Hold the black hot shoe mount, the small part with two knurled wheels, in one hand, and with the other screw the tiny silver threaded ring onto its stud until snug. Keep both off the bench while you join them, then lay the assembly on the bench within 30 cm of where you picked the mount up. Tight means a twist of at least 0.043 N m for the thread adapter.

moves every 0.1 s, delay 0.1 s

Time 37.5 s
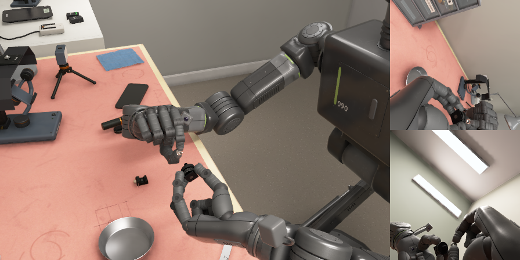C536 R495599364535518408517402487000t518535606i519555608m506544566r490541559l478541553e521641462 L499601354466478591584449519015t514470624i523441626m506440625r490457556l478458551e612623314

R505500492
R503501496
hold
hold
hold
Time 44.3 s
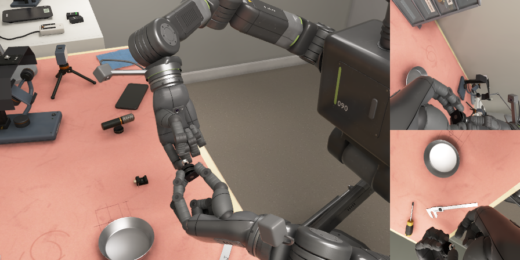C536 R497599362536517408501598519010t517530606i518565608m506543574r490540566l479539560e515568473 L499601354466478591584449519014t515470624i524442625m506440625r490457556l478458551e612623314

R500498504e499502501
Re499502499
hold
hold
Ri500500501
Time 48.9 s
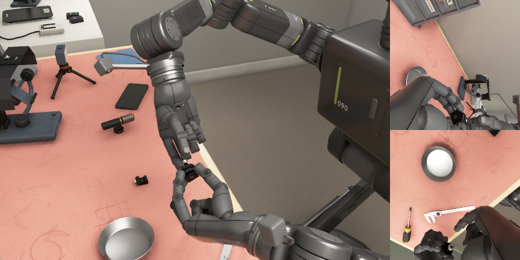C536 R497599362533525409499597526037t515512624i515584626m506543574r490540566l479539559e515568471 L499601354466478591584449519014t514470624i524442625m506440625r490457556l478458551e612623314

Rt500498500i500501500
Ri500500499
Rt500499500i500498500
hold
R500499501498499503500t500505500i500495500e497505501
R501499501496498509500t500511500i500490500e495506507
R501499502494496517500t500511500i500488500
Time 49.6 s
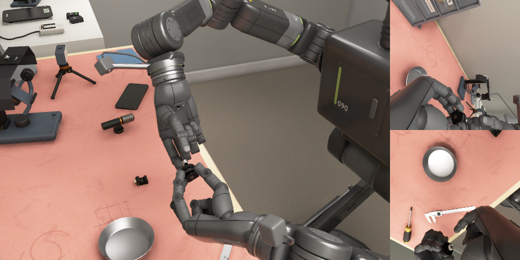C536 R497599362533524409496597524036t515512625i515582625m506543574r490540566l478539559e515568471 L499601354466478591584449519014t514470624i524442625m506440625r490457556l478458551e612623314

R500498502491494525500t500510500i500488500
R500498502488491534500t500509500i500488500
R500499502485489543500t500509500i500495500
R500499502484488545500t500503500i500495500
R501498501485489541500t500504500i500497500
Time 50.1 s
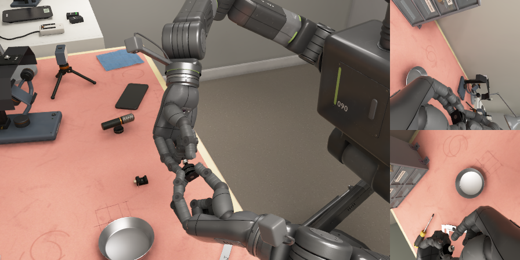C536 R496599362533524409437578498012t515528625i515566625m506543574r490540566l478539559e514565484 L499600354466478591584449519014t514470624i524442625m506440625r490457556l478458551e612623314

R500498501487491535500t500502499i500496499r500500499e510481507
R500498501489492531500t500501500i500499500r500501500
R502498501492493524500t500502499i500498499e507488500
R504499501494494518500t500505499i500495499m500500497r500500498l501500498
R501499502494495515500t500501500i499500500m499500500r500499500l501500500
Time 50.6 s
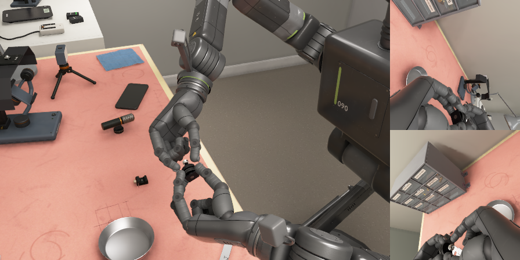C536 R497599362534525409411538477007t515531624i516562625m506543574r490541566l478539559e517560486 L500600354466478591584449519014t514470624i524442625m506440625r490457556l478458551e612622314

R499499502493496515500t500503500i500498500m500500499r500500499l500500499e477544513
R499498502493496516500t500498501i500503501m500500502r500500501l500500501e479545512
R499498501494496517500e481545509
R501497501491493525500e482560509
R501499501487491535500e483581508
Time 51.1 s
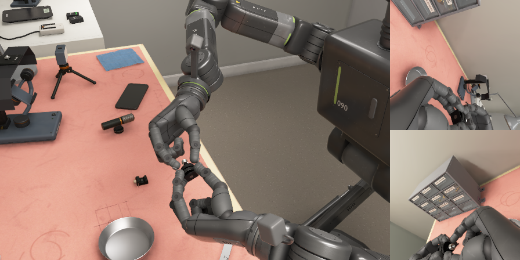C536 R497598362534525409406512468008t515531624i516563625m506543574r490540566l479539559e509576491 L499600354466478591584449519014t514470624i524442625m506440625r490457556l478458551e612622314

R499499501483489543500
R499496502481487549500
R500499502481486552500
R500499502480486552500
R500501501480486552500
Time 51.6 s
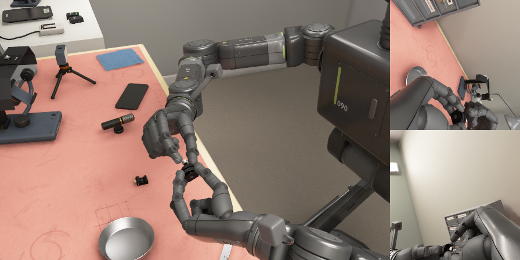C536 R497598362534525410436436458008t515530625i516563625m506543574r490540566l479539559e505614492 L499601354466478591584449519014t514470624i524442625m506440625r490457556l478458551e612623314

R500502501480486552500
R501501501482487549500
R502500501484489541500
R502498502489491529500
R502498502494495515500
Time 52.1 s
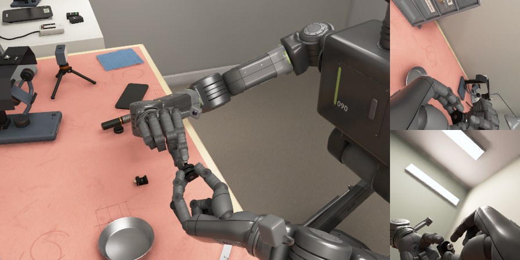C536 R496599362533525409515403479008t515530625i516563625m506543574r490540566l479539559e512631473 L499601354466478591584449519014t514470624i524442625m506440625r490457556l478458551e612623314

hold
hold
hold
Rt500506500i500495500
R501499501
Rt500506500i500495500
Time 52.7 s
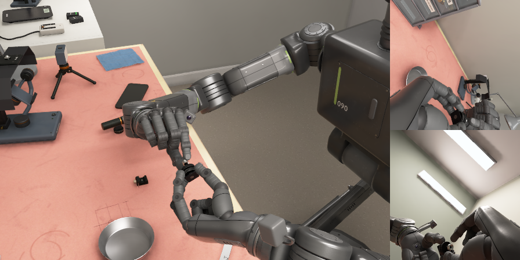C536 R496598362534525409520404481005t515533625i516561626m506543574r490540566l479539559e512630472 L499601354466478591584449519014t514470624i524442625m506440625r490457556l478458551e612623314

R501499501t500505500i501495500
Rt500500499i501495500 Lt505476491
R501498501
Rt500506498i500496498m500500499
Rt501511497i501493497m500500497r500500498l500500498
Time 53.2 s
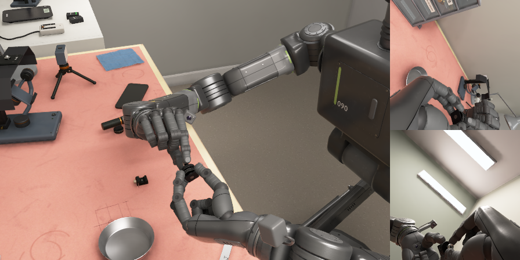C536 R497598362534525409520404481000t515534624i516556626m506543574r490540566l479539559e512630471 L499601354466478591584449519014t515470624i524442625m506440625r490457556l478458551e612623314

Rt501515496i501490496r500500497l501500497
Rm500500497
Rt502512496m500500497r500500497l501501497
Rm500500497r500500497
Rm500500497l500500498
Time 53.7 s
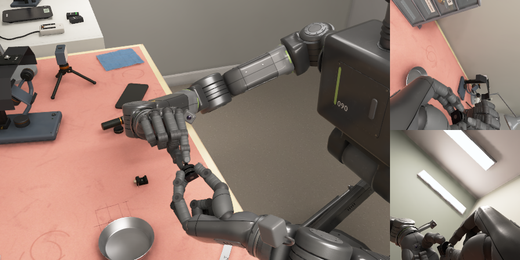C536 R496598362534525409520404481000t515538624i516556625m506544570r490540562l479540556e512630472 L499601354466478591584449519014t515470624i524442625m506440625r490457556l478458551e612623314

Rm500500497r500500497l500500498
hold
Rm500500497r500501497l500501498 Lt503476492
R501499501502501494500
R501499501506505483500m500500497r500501498l500501498
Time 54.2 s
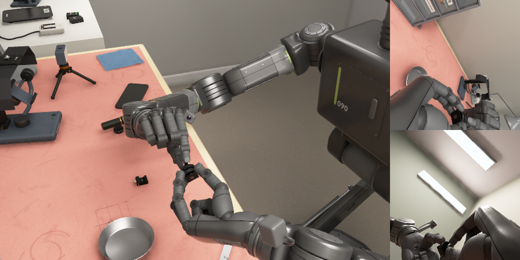C536 R496598362534525409520404481000t515538624i516556625m506544567r490540559l479540553e512630472 L499601354466478591584449519014t515470624i524442625m506440625r490457556l478458551e612623314

R501499501511509469500
R501499501516512457500
R502498501518513450500m500501498r499501499l500501499
R502498501519514447500
R502498500519515446500
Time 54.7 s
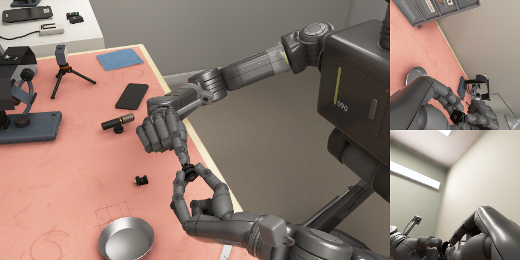C536 R497598362534525409455420461000t515538624i516556625m506545563r490541556l478542551e508624489 L499600354466478591584449519014t515470624i524442625m506440625r490457556l478458551e613623314

R501499500519515446500r500502499
R500500501519515448500
R500501501518513454500
R500500501517512459500
R501499501515510463500e517426488 Le498499500
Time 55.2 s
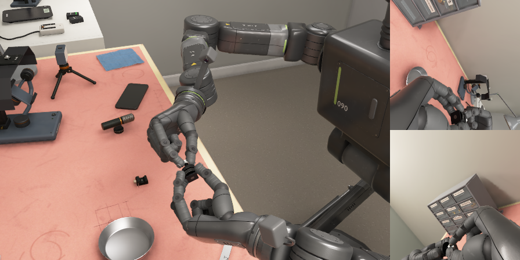C536 R497599362534523409408490463000t514538624i516556625m506545562r490543555l478542550e505593493 L500601354466478591584449519014t515470624i524442625m506440625r490457556l478458551e612623314

R501497501513509467500e519438487
R500496501512509469500e513464488
R500497500512509469500e503493487
R499498500515511460500
R500499500517513452500
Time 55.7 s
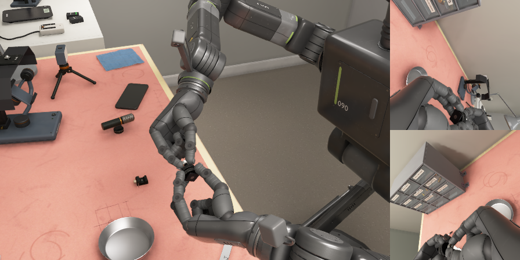C536 R496599362532525409418556486000t515537624i516555625m506545562r490543555l478542550e511572487 L499601354466478591584449519014t515470624i524442626m506440625r490457556l478458551e612622314

R502498500518514447500
R503498500518513447500
R502497500516511455500t504511497
R502497500512508465500
R501497501506505480500
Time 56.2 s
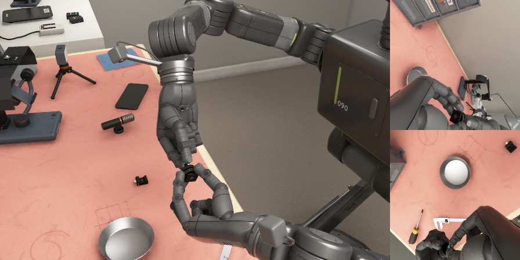C536 R497599362533525409481596520000t514537624i516555625m507545562r490543555l478542550e511575475 L499601354466478591584449519014t515470624i524442626m506440625r490457556l478458551e613622314

R500498501502502492500
hold
hold
hold
Rt501505499i501496499
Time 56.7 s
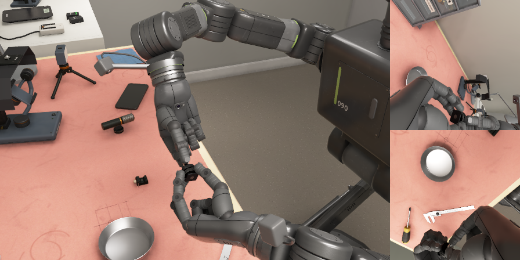C536 R497599362533525409499596526000t516537624i516555625m506545562r490543555l478542550e512577471 L499601354466478591584449519014t515470624i524442626m506440625r490457556l478458551e613622314

Rt500499500i500501500
R501498501
Rt500498500i499501500
Rt501498500i500502500
Rt501497500i500503500
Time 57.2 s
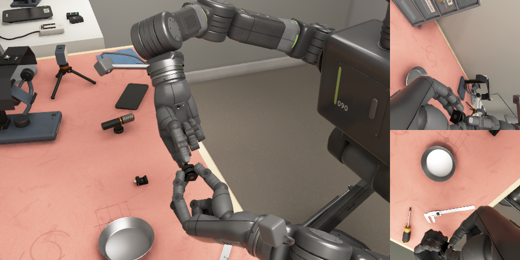C536 R497599362533525409499597526001t515535625i516557626m507545562r490543555l478542550e512577471 L499601354466478591584449519014t515470624i524442626m506440625r490457556l478458551e613622314

Rt500495500i499506500m500500502r500499502l500499501
Ri499506500m500499507r500498506l501498505
Rt499498500i499504500m500499505r500498505l500498504
Ri500501500m500499507r500498507l501498506
Rm500501504
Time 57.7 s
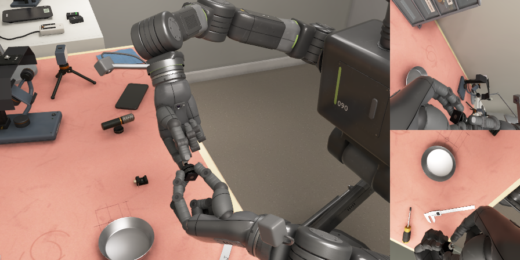C536 R497599362533525409499597526009t515530625i515564626m507544568r490541561l478540555e512577470 L499601354466478591584449519014t515470624i524442626m506440625r490457556l478458551e612622314

Rm500501504r500499504l501500504
R500499501498499504500m500500502r500500502l500500502 Lt502476491
R500499500496498510500m500500502
R500499501494495518500r500500501l500500501
R500499501491493525500m500500502e498494517
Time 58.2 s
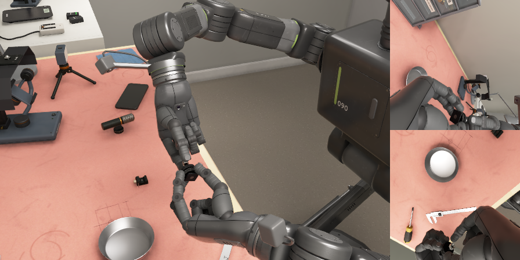C536 R497599362533525409490597523009t515530625i515564626m507544573r490540565l478539559e511576473 L499601354466478591584449519014t514470624i524442625m506440625r490457556l478458551e612622314

R500499502488491535500
R500499502484488544500
R500499502482487550500e498495529
R499498501482486551500
R500497501483487546500e502492518
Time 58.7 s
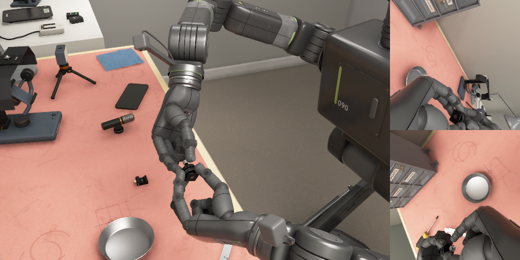C536 R496599362533525409435576497008t515530625i515564626m507544574r490540566l478539560e510574484 L499601354466478591584449519014t514470624i524442625m506440625r490457556l478458551e612622314

R502498501485488539500e497506513
R504499501487490534500e489533511 Le499501501
R502499501487490536500e482565510
R499498501484489543500e484583509
R497498502481488549500
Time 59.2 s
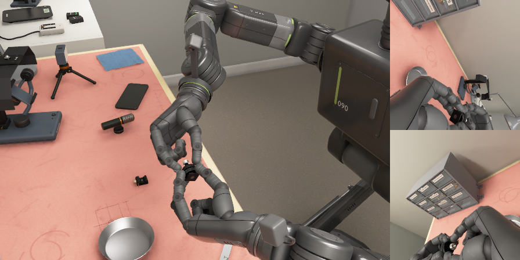C536 R497599361535525410406514468008t515530625i515564626m507544574r490540566l478539560e507584491 L500601354466478591584449519014t514470624i524442625m506440625r490457556l478458551e612623314

R497497502480487552500
R499497502480486553500 Lt504476492
R499498502480486552500
R498500502480487551500
R497501501480487551500
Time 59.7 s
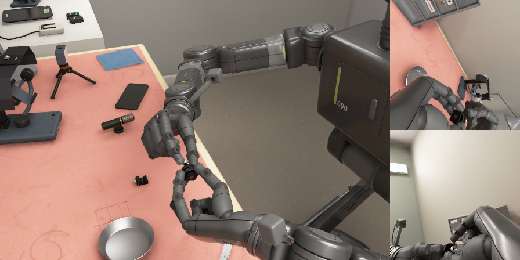C536 R497598361535526410450424459009t515530625i515564626m507544574r490540566l478539560e508625487 L499600354466478591584449519014t514470624i524442625m506440625r490457556l478458551e612623314

R498501501481487549500
R500500501484488542500
R502499502488491531500
R502498502494495516500
R501498503498498505500
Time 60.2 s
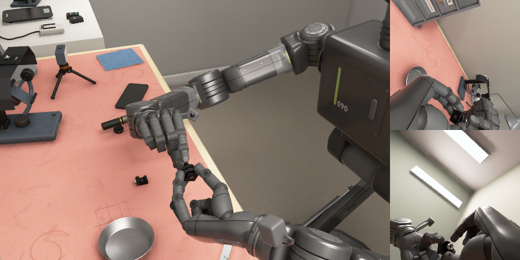C536 R496599361533526409516404479008t515530625i515564626m507544574r490540566l478539560e511628473 L499601354466478591584449519014t514470624i524442625m506440625r490457556l478458551e612623314

hold
R501498502
Rt500502500i500498500
Rt500506500i500494500
hold
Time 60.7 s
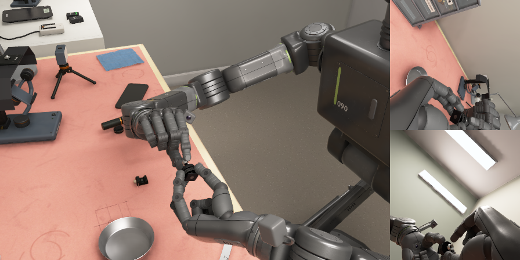C536 R497598362534526409521404481007t515531625i515563626m507544574r490540566l478539560e511628472 L499601354466478591584449519014t514470624i524442625m506440625r490457556l478458551e612623314

R501498502t500506500i501494500
Rt500501500i501494500
Ri501494500
Rt501505499i501496499
Rt501511497i501494497m500500498r500500498l501500499
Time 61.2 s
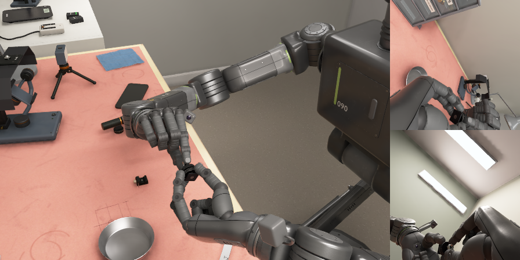C536 R497598362534526409520404481001t515534625i516555627m507544574r490540566l478539560e511628473 L499601354466478591584449519014t514470624i524442625m506440625r490457556l478458551e612623314

Rt502515495i502491495m500500497r500500497l501500497 Lt505476491i497514494
Rt502515495i502489495
Rt502513496m500500497r500500497l501500497
Ri501489496m500500497r500500497l501500498
Rm500500497l501500498
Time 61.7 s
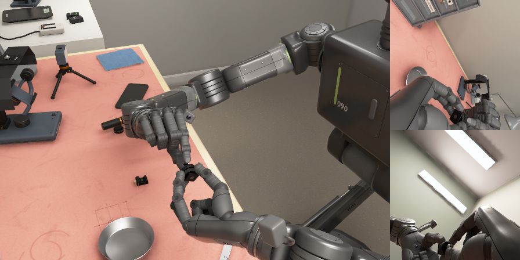C536 R496598362534526409520404480000t515537624i517555625m507544571r490540562l479539556e511628473 L499601354466478591584449519014t515470624i524441625m506440625r490457556l478458551e612623314

Rm500500497r500500497l500500498
hold
Ri502490497m500500497r500501497l500500498
hold
R501499501503503490500m500500497r500501498l500501498
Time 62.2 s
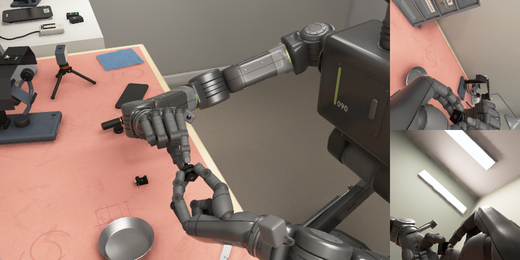C536 R496598362534526409520404481000t514537625i517555625m507544566r490540558l479539553e511628473 L499601354466478591584449519014t515470624i524441625m506440625r490457556l478458551e612623314

R501499501508507478500 Lt502476491
R501499501513510464500
R501498501517513454500t503512496i501490496m500501498r499501499l500501499
R502498501519515448500
R502498501519515446500
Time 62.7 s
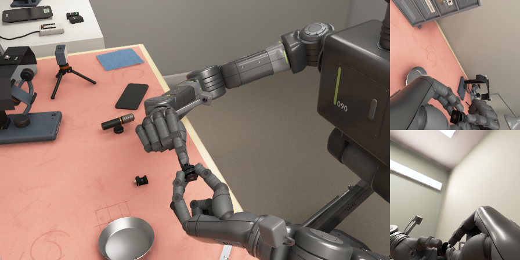C536 R496598362534526410458418461000t514536625i517554625m507545563r490541557l478541551e508626487 L499600354466478591584449519014t515470624i524441625m506440625r490457556l478458551e613623314

R502499501519515445500t504513496r500502499l500501499
R501500500520515446500
R500501501520515449500
R501500501519514453500
R501499501518513456500e512427491
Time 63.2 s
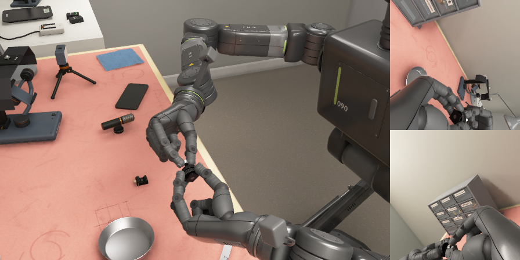C536 R496599362534525409407497464000t515537625i516555625m507545563r490543556l478542550e505592492 L499601354466478591584449519014t514470624i524441625m506440625r490457556l478458551e612623314

R500498501516512459500e513444488 Le499498501
R500497501514512461500e507472486
R500500501515512459500
R500498500518513453500
R501497500519514448500
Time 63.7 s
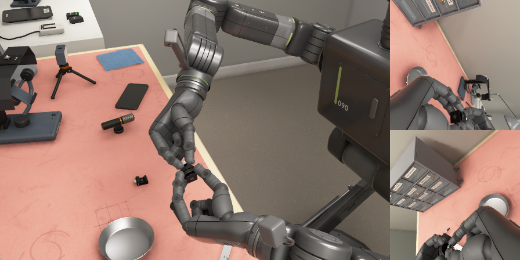C536 R496599362533526409426567493000t515537625i516555625m507545563r490543556l478542550e509577485 L499601354466478591584449519014t515470624i524441625m506440625r490457556l478458551e612622314

R503498500519514446500
R503498501517513450500
R502497501515511458500
R501497500510508471500
R501497500505504485500
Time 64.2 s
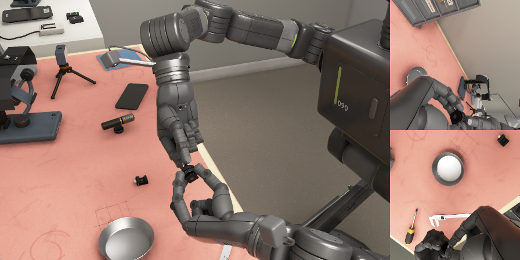C536 R497599362534526410494596526000t515537624i516555625m507545563r490543556l478542550e511579470 L499601354466478591584449519014t515470624i524441625m506440625r490457556l478458551e613622314

hold
hold
hold
Rt503509497i501493497
Rt501503499i500497499
Rt500499500i500501500
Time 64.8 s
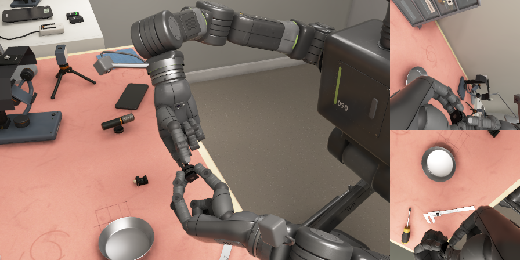C536 R497599362534526410498596527000t515537624i516556625m507545563r490543556l478542550e511579469 L499601354466478591584449519014t515470624i524441625m506440625r490457556l478458551e613622314

Rt500498500
Rt500498500i500501500
Rt500498500i500502500
Rt500495500i499505500m500500502r500499501l500499501
Ri499506499r500499502l501497503
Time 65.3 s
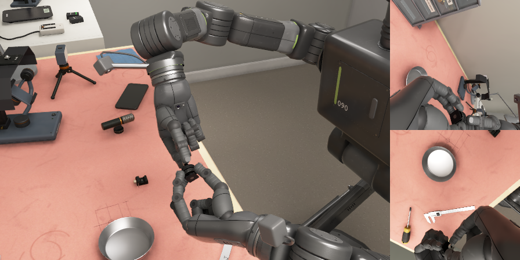C536 R497599362534526410498596527003t515534624i516559626m507545563r490543556l478542550e511579469 L499601354466478591584449519014t514470624i524441625m506440625r490457556l478458551e612622314

Rm500499507r500498506l500499504
Ri500502500m499498508r500499504l501498504
Rr500499507l501499505
Rm499501503l501499504
R500499502500500501500m500500502r500499504l500500503
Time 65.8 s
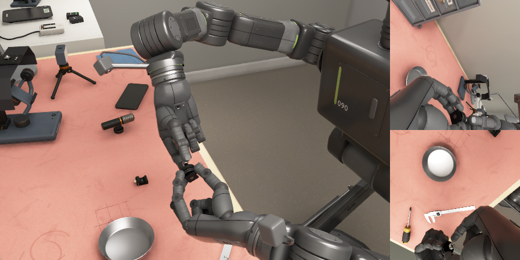C536 R497599362534526409498596527008t515530624i515564625m506543571r490541562l479539556e511579469 L499601354466478591584449519014t514470624i524441625m506440625r490457556l478458551e612622314

R500499501498498506500m500500502r500500502
R500499501495496513500m500500502l500500501
R500499501492494521500m500500502e497497517
R500499502489492528500
R500499502486489538500
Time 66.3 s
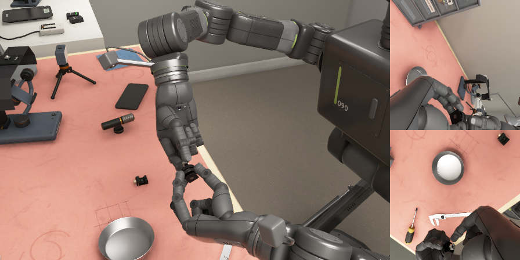C536 R496599361534526410476595519009t515530624i516564625m506543574r490541566l478539559e510578475 L499601354466478591584449519014t514470624i524441625m506440625r490457556l478458551e612622314

R499499502483487546500e496498529
R499498502481486551500
R500498502481486550500
R501498501483486547500e497502519
R503499500484487543500e494521515
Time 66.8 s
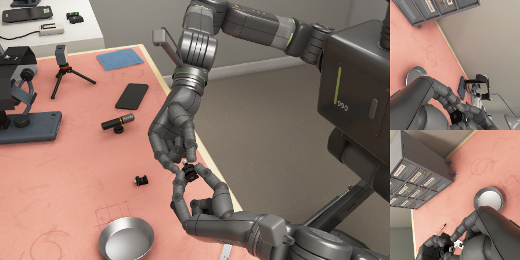C536 R496599362534526409419557486008t515530624i516564625m506543574r490541566l478539559e508578487 L499601354466478591584449519014t514470624i524441625m506440625r490457556l478458551e612622314

R503498500484487542500e488553511
R501498501482487546500
R497499503481487550500
R498496502480486552500
R499497502480486552500
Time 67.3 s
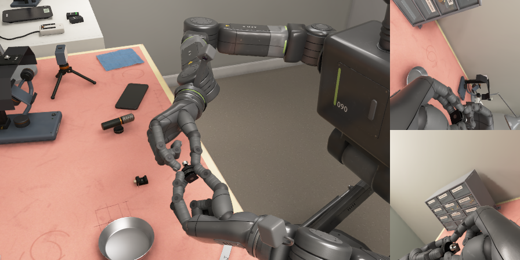C536 R497599361535527410412478459008t515530624i516564625m506543574r490541566l478539559e504601492 L499601354466478591584449519014t514470624i524441625m506440625r490457556l478458551e612623314

R499499501480485552500
R498500502480486551500
R498500501480486551500
R498500501481486547500
R500499501484488540500
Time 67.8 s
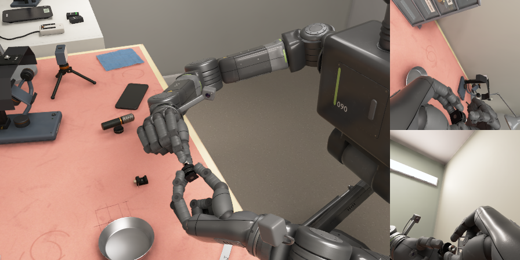C536 R496598361533528410486407466008t515530624i516564625m506543574r490541566l478539559e509627480 L499601354466478591584449519014t514470624i524441625m506440625r490457556l478458551e612623314

R501499502488491529500
R502498503494495515500
R501498503
hold
hold
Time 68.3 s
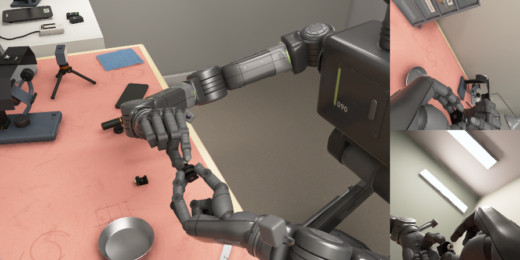C536 R496598362534527410521404479008t515530624i516564625m506543574r490541566l478539559e509625474 L499601354466478591584449519014t514470624i524441625m506440625r490457556l478458551e612623314

Rt501503500i500498500
Rt500505500i500495500 Lt502477492i497514495m500511495
Rt500505500
Rt500505500i500495500
Rt500505500i500495500
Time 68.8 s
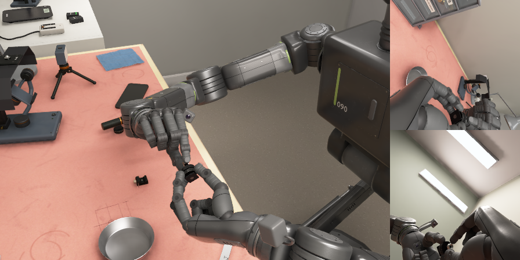C536 R496598361534527410521404479002t515535625i516559626m506543574r490541566l478539559e509625474 L499601354466478591584449519015t514470624i523441626m506440625r490457556l478458551e612623314

Rt500500499i500495500
Rt500499500i501494500
Rt501506498i501496498m500500499
Rt501512497i501493497m500500497r500500498l500501499
Rt502516495i502491495r500500497l501500497
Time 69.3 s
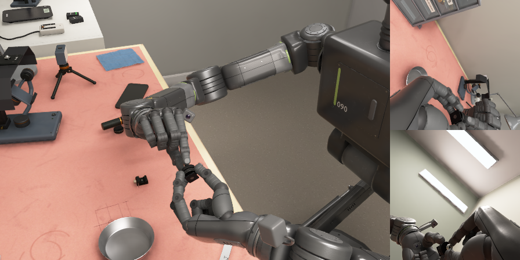C536 R496598362534527410521404479000t514536624i516555626m506543573r490541566l478539559e509625474 L499601354466478591584449519015t514470624i523441626m506440625r490457556l478458551e612623314

Rt502514496m500500497l501501497
Rt503510497i501492497m500500497r500500497
Rt503506498m500500497r500500497l501501498
R503499501t502501500i500499500m500500497l500500498
Rm500500497r500500497l500500498
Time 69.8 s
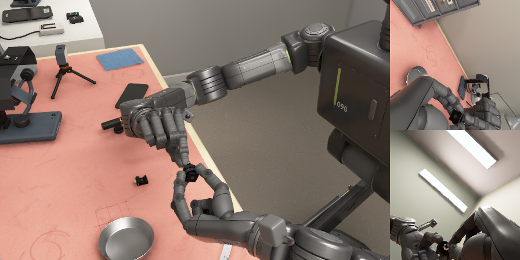C536 R496598362534527410521404479000t513544622i517550623m506544569r490541561l479540555e509625474 L500601354466478592584449519015t513470624i523442626m506440625r490457556l478458551e612623314

Rr500501498l500501499
R502499501500500499500i500499500
R502500501504503489500
R502500501508507476500 Lt505476492i498513495
R502500502514511462500
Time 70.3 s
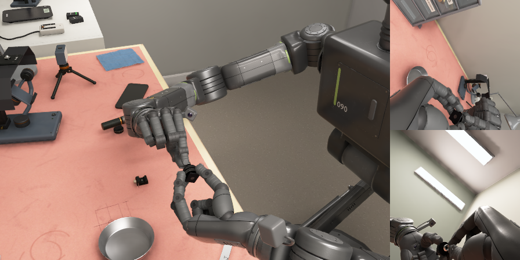C536 R496598361534527410506404474000t513544622i517550624m506543567r490541559l479541554e509627477 L500601354466478592584449519015t513470624i523442626m506440625r490457556l478458551e612623314

R502498502517514453500i500498499
R502498501519516447500t504502500i501496499
R503499501519516446500t504504499i501495498
R503499501520516446500t503499502i499505502m500500508r500499507l500498506
R502500501520516446500t504498501i500502500m500500507
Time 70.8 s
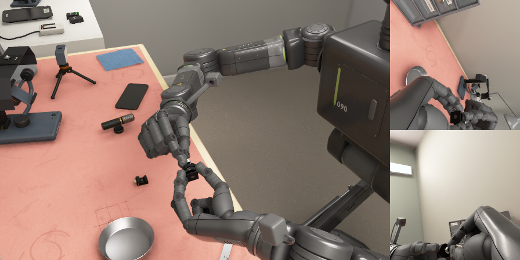C536 R496598361534526410427447457000t511545622i517551624m506543568r490541560l479540555e505613491 L500600354467478592584449518015t514471624i522442626m506440625r490457556l478458551e612623314

R502499502520516448500t504501500i500497499m500500504r500500503l500499503
R503500502519515451500t505506498i502489496m500500497r500500497l500500498
R502498502518514453500m500500497r500500497l501500497e507448490
R502498501515512460500m500500497r499500497l501501497
R503497501509506477500m500500497r499500497l501501498
